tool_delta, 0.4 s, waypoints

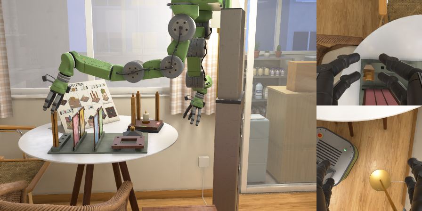R 201 527 2017, -34 94 -8, -23 0 97, 126, tips 18 -74 147, 18 74 147, -18 74 147, -18 -74 147. L -513 344 1543, -43 90 -1, -3 0 100, 31, tips 18 23 147, 18 -23 147, -18 -23 146, -18 24 146. Base. Camera 1295, 0 21 98, 100 0 0

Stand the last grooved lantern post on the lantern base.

R500500500500500500500m500500500r500500500 L492500516500500500500t500500500i500500500m500500500r500501500 B500500500
